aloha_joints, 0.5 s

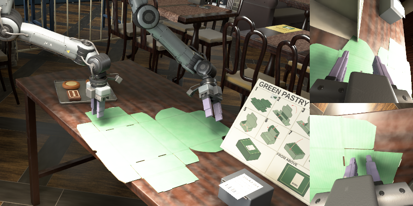R joints -12 -6 -58 76 41 -70 106, 186 72 839, 0 0 -100, -100 -3 0, 23. L joints 18 7 62 40 -57 -43 -13, 512 396 875, 66 -42 -63, -12 -88 46, 57. Torso joints 665. Base. Camera 1292 -739 1545, -63 65 -43, 68 73 9
[0.319, 0.127, 1.085, 0.703, -0.999, -0.743, -0.220, 0.60, -0.203, -0.104, -1.004, 1.327, 0.714, -1.222, 1.850, 0.25, 0.665, 0.000, 0.000, 0.000]

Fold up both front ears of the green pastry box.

[0.319, 0.127, 1.085, 0.703, -0.999, -0.744, -0.220, 0.60, -0.203, -0.105, -1.003, 1.326, 0.713, -1.222, 1.850, 0.25, 0.665, 0.047, -0.002, 0.028]
